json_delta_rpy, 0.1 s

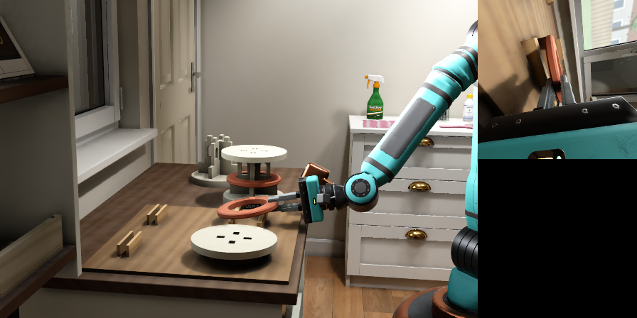R 548 394 62, 94 29 -18, 17 6 98, 14. Camera -46 1871 515, 42 -89 -21, -90 -43 1

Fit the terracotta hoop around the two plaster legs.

{"arm": {"position": {"x": -0.6, "y": 0.1, "z": 7.9}, "grip": 0.00}}
